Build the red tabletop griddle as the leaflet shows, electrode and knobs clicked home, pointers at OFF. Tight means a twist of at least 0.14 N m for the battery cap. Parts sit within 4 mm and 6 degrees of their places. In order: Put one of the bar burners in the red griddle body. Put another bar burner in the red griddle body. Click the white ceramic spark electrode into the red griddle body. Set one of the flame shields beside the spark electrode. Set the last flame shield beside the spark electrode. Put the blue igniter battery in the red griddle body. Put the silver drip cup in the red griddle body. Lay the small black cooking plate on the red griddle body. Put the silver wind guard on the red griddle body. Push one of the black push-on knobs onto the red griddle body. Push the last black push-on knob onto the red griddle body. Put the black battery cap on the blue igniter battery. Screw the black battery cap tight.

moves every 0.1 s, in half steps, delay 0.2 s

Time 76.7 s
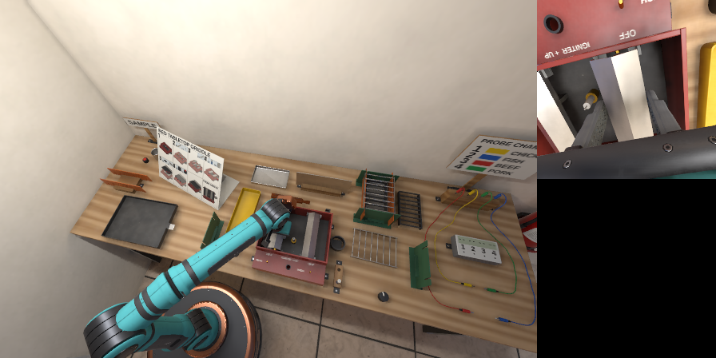C559 R493754332500600500403500523052

R498530499
hold
R498508499
hold
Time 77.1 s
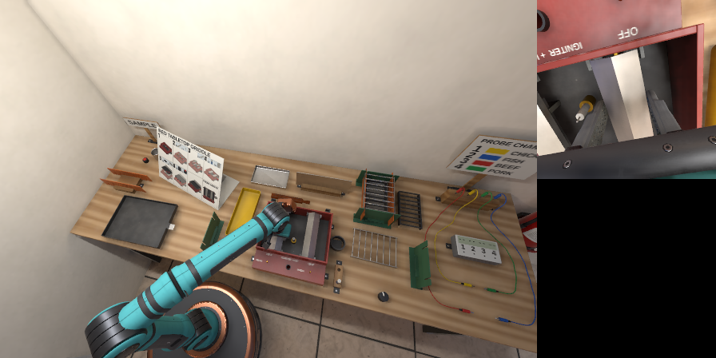C559 R493761332500600500403500523052

hold
hold
R498498499500500500516
hold
hold
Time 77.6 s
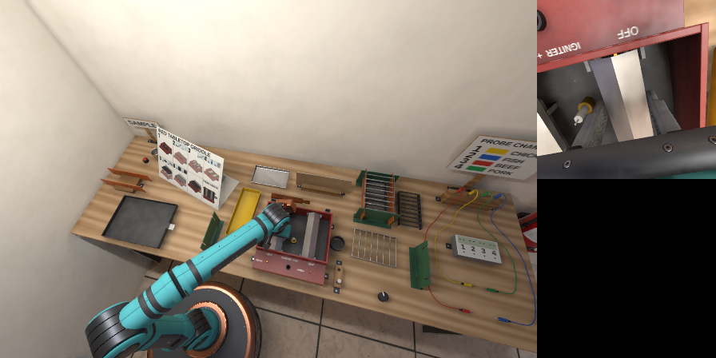C559 R493762332500600500403500523052

R498496499
R498486499
R496466498
R503448495
R513434486500504500500
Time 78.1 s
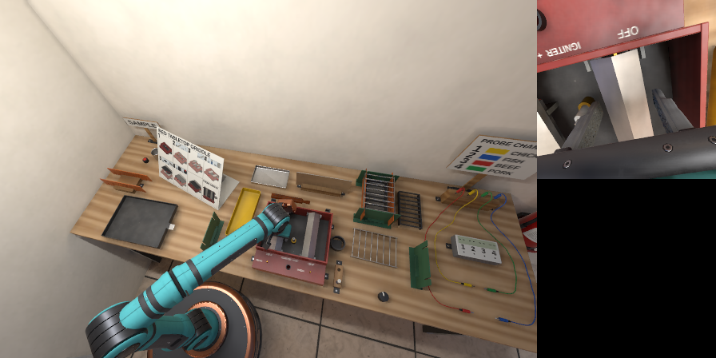C559 R493762332500600500403500523068

R536434470500512500500
R564438453500522500500
R588450435500532500500
R604460423500538500500
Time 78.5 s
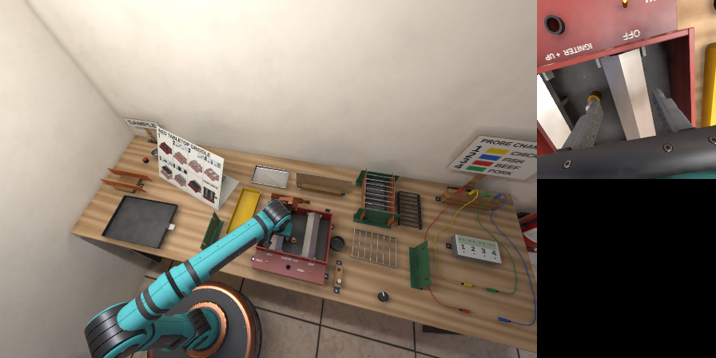C559 R494754331500600500403500524068

R612470416500542500500
R613476414500544500500
R614480412498544499500
R616482413498544499500
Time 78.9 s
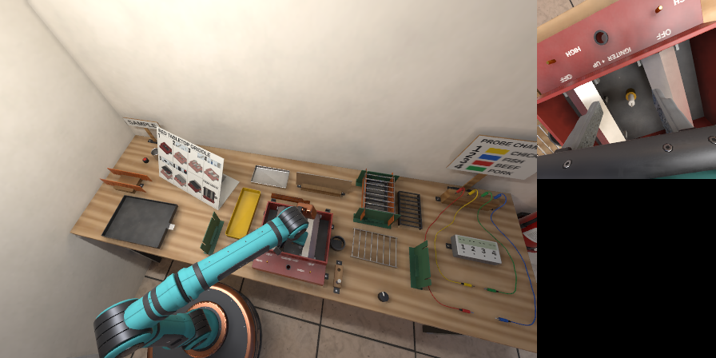C559 R508747322500600501408500540068

R616486413498544499500
R617490411498544499500
R616498413498544499500
R614508412499542497500
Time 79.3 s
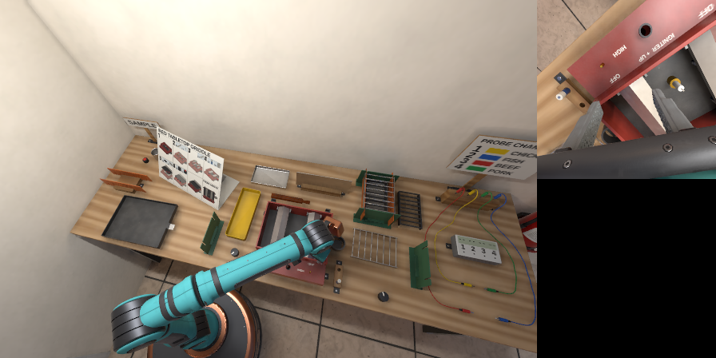C559 R528744307499600501422499562068

R605524421499540497500
R587542432499534497500
R563548450498526499500
R537548469
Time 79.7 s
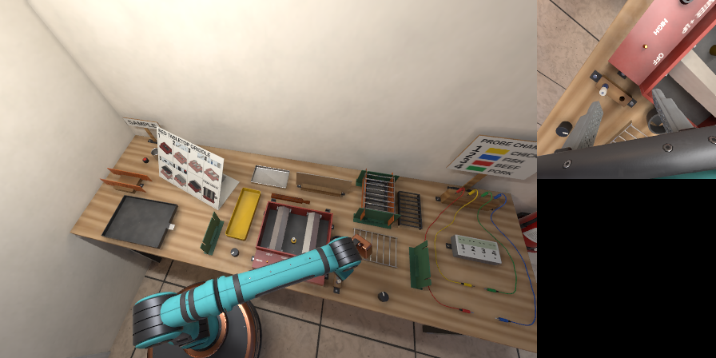C559 R546745294499600501438499579068

R518534484
R505520494
hold
hold
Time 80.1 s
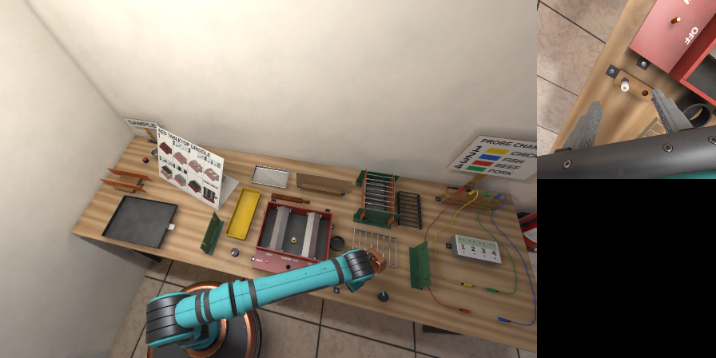C559 R554752288499600500447499585068

R498498499
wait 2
R498516499501500498464
R498536499
R498554499
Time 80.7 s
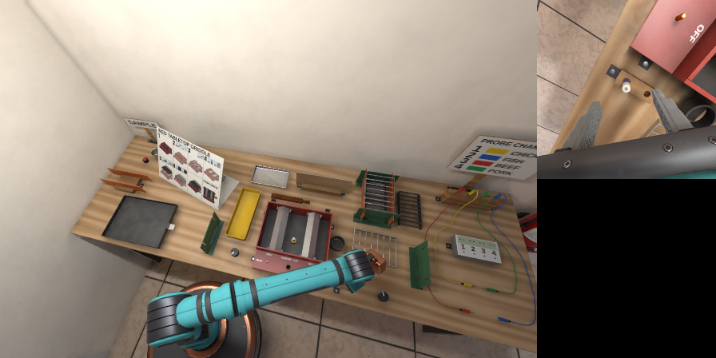C559 R555754288500600500447500585068

R498558499
R498550499
R496540498
R498524499500500500500
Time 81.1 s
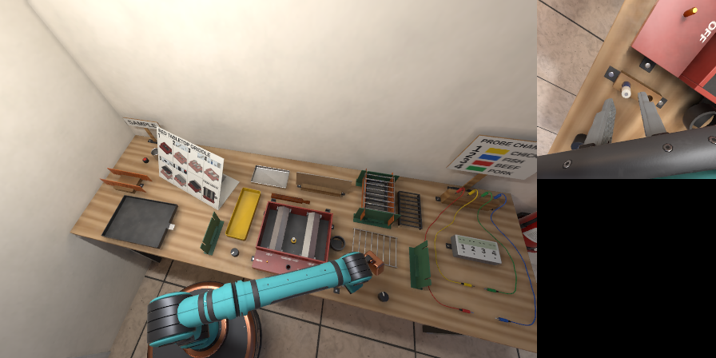C559 R555760288500600500447500585032

hold
hold
hold
hold
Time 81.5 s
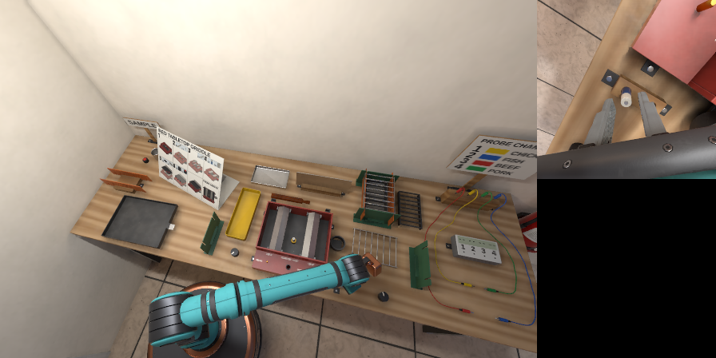C559 R555766288500600500447500585032

R496498498500500500468
hold
hold
hold
R498496499
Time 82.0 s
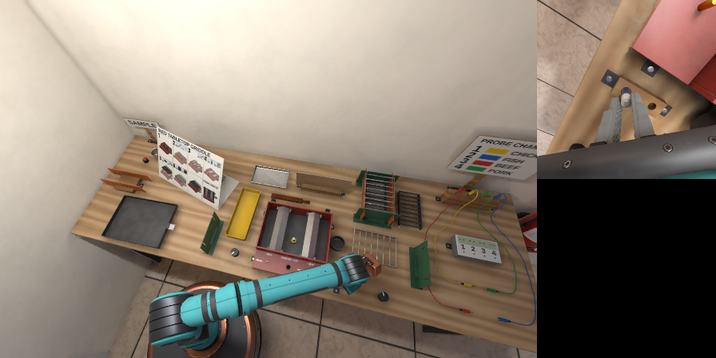C559 R555766288500600500447500585015

hold
R498486499
R498470499
R494446499500498500500
R489420499500494500500
R471402504500486500500
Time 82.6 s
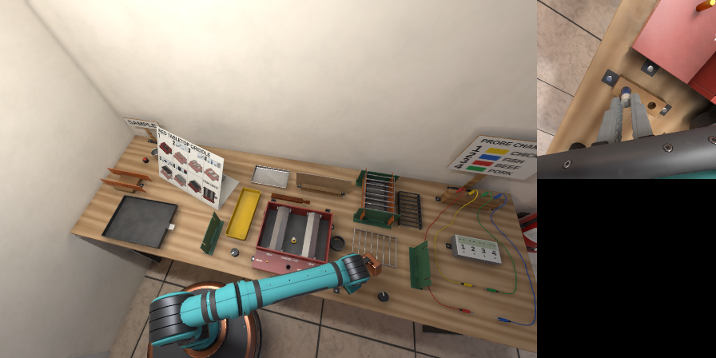C559 R555765288500600500447500585013

R444394511500476500500
R414406519500468500500
R388426527500464500500
R370452532500462500500
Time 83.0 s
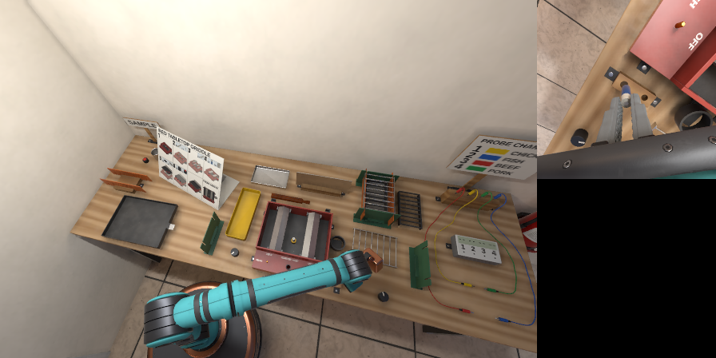C559 R552752288500600500443500582013

R362474535500462500500
R358490535502462501500
R356500534502462501500
R364508531502464501500
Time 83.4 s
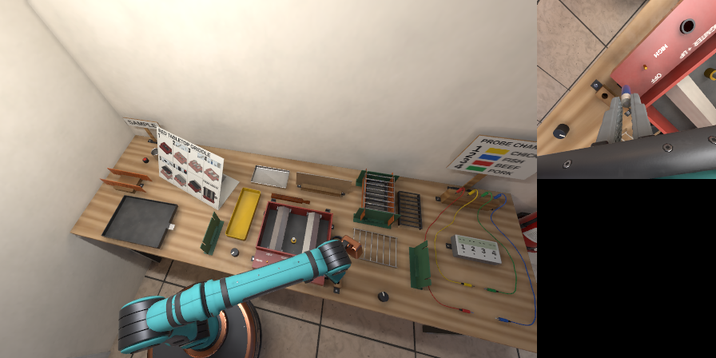C559 R534743293500600500428501569013

R376512528502468501500
R401516522502476501500
R428520517
R456518510
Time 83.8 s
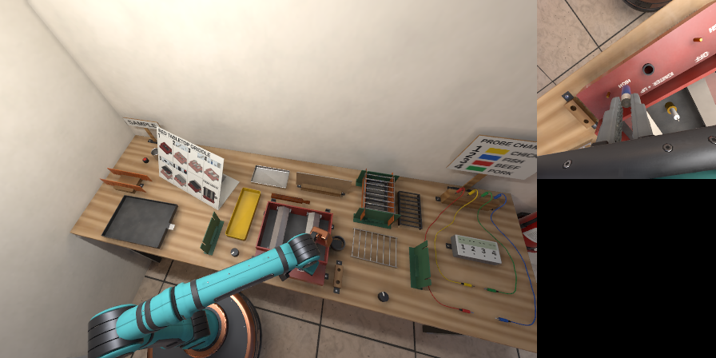C559 R513744298501600500415501553013

R478510505500498500500
hold
R496500498
hold
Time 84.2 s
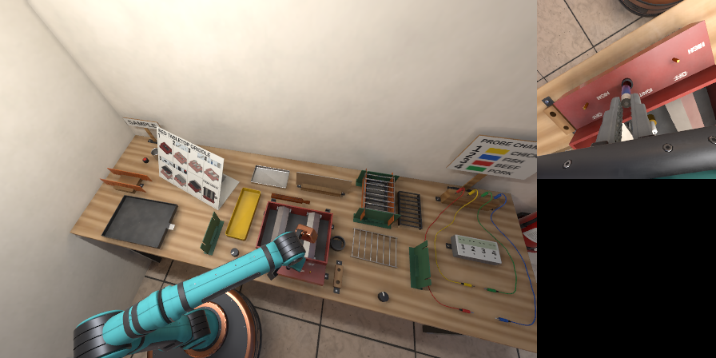C559 R504747300500600501412500548013

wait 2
R498514499500498500500
R498532499
R498550499
R498556499
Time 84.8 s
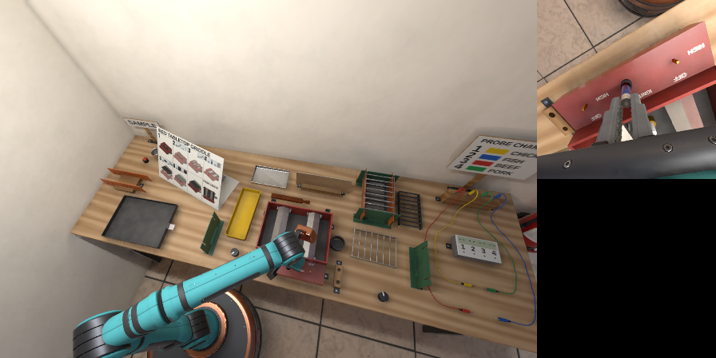C559 R504747300500600500412500548013

R496550498
R496540498
R496532498
R498526499
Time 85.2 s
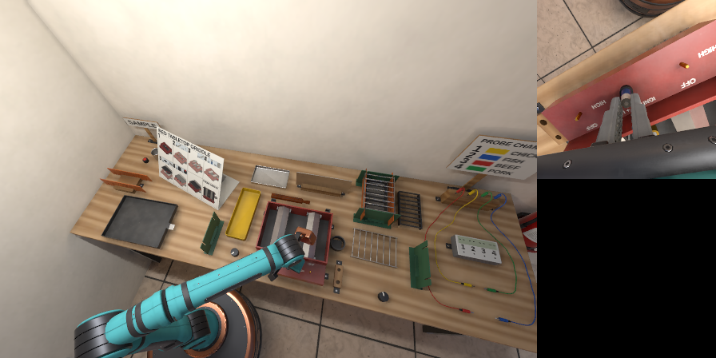C559 R504755300500600500412500547013

hold
hold
hold
R496498498
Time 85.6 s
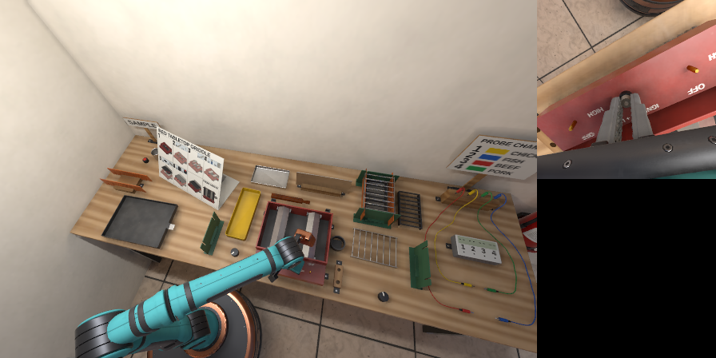C559 R504760300500600500412500547013

hold
hold
R498498499500500500540
R498498499500500500540
R498498499500500500540
